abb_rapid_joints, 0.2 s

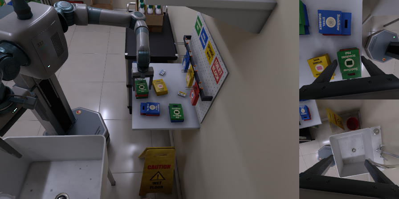R joints 2 114 21 118 -58 97 -146, 387 -463 406, 0 0 -100, 0 -100 0, 128. L joints 78 36 -89 106 79 -87 6, 576 157 60, 0 1 -100, -90 -44 0, 97. Torso joints 767. Base. Camera 803 -638 974, -13 61 -78, 96 28 7
T_ROB_R: MoveAbsJ [2.3,113.9,20.6,118.4,-57.9,97.0,-145.5], vmax, fine, tool0;
T_ROB_R: g_MoveTo 128.0;
T_ROB_L: MoveAbsJ [77.9,35.5,-89.0,105.6,78.7,-87.0,6.5], vmax, fine, tool0;
T_ROB_L: g_MoveTo 97.0;
Set_torso [767.0];
Set_base [0.0,0.0,0.0];

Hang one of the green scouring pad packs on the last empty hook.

T_ROB_L: MoveAbsJ [77.8,35.5,-89.1,105.7,78.7,-87.0,6.6], vmax, fine, tool0;
T_ROB_L: g_MoveTo 76.0;
